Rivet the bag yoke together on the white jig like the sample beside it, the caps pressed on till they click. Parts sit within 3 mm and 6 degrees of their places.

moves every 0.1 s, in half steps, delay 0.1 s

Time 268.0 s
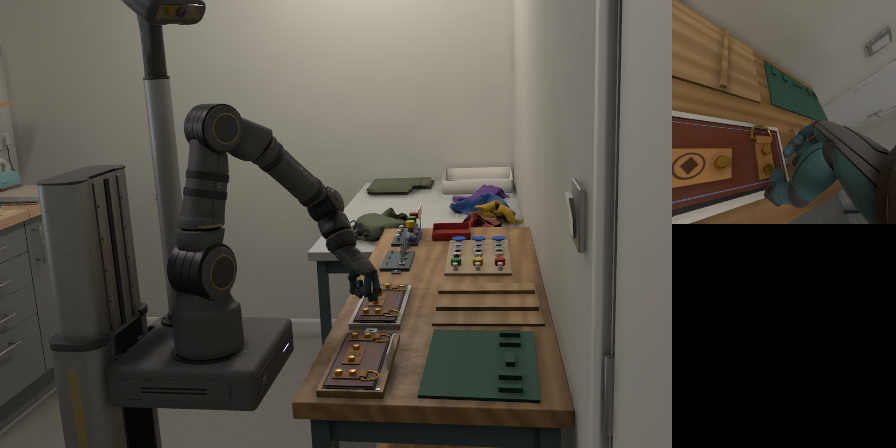C512 R505620624500600500557500418021t513516591i514564592m506536560e438529601

R527430591500482500500
R531448611500478500500t500498500
R533458620500476500500
R535464626500478500500
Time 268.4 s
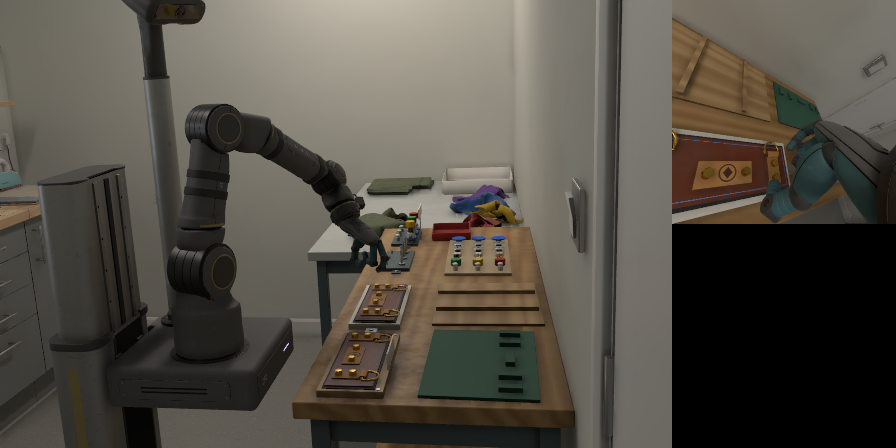C512 R509610639500600500565500424028t513511591i513568592m506536562e440530606

R535466626500478500500
R534466628500478500500
R535466626500478500500
R535466626503478499500
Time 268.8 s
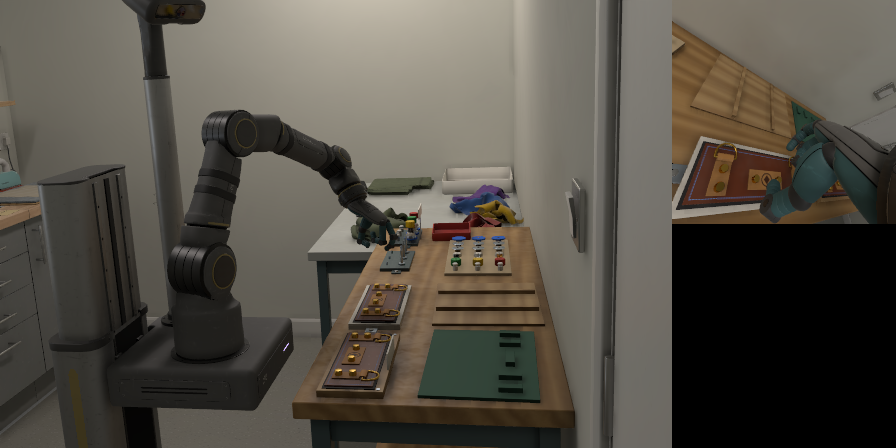C512 R514604660500600499573500432028t513511591i513568592m506536562e446535617

R536468624503478499500
R534470619503478499500
R531470611501480498500
R527474591501484498500
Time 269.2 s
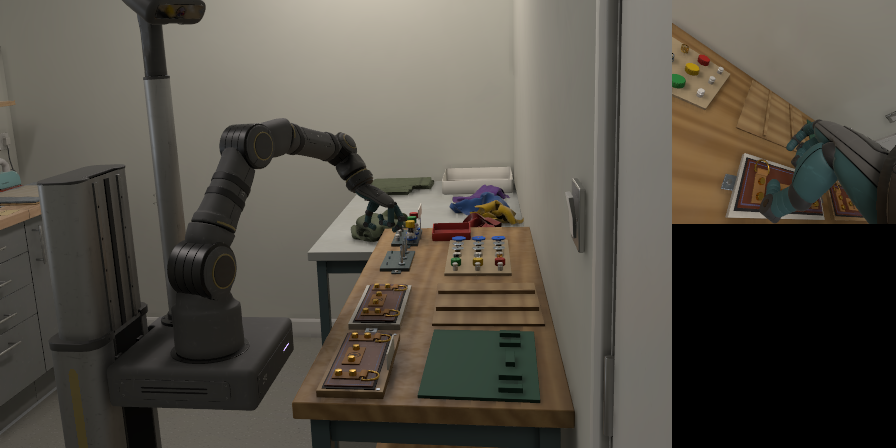C512 R520600679500600499581500441028t513511591i513568592m506536562e452544629

R521480571503488499500
R514488542
hold
hold
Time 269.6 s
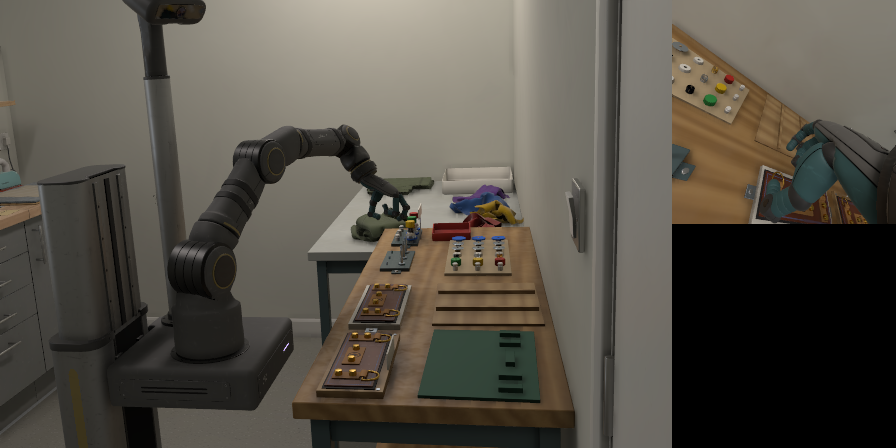C512 R522597689500600500584500445028t513511591i513568592m506536562e455551635

R500498500
hold
hold
hold
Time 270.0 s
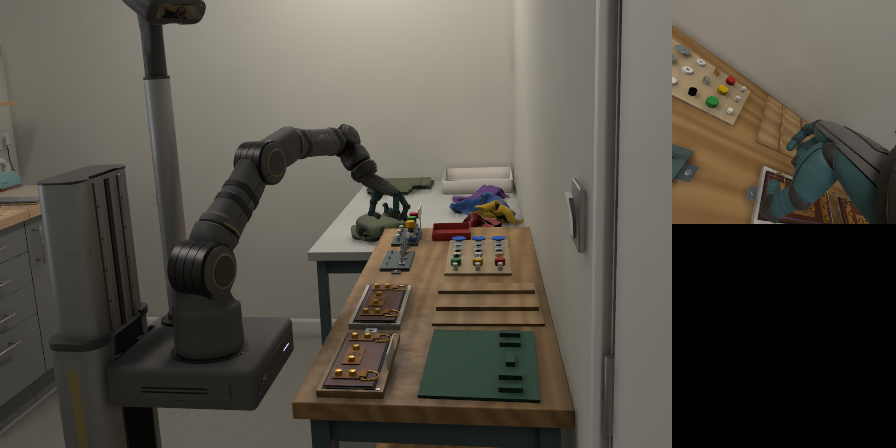C512 R522597689500600500584500445028t513511591i513568592m506536562e455551635

hold
hold
hold
hold
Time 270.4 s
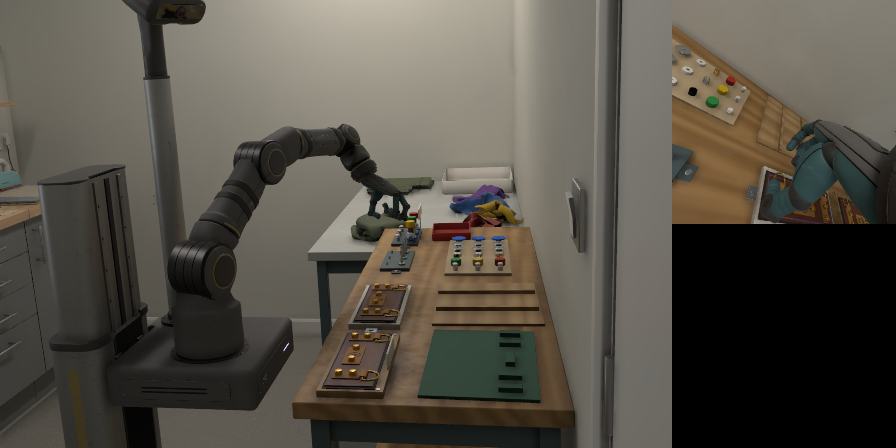C512 R522597689500600500584500445028t513511591i513568592m506536562e455551635

done
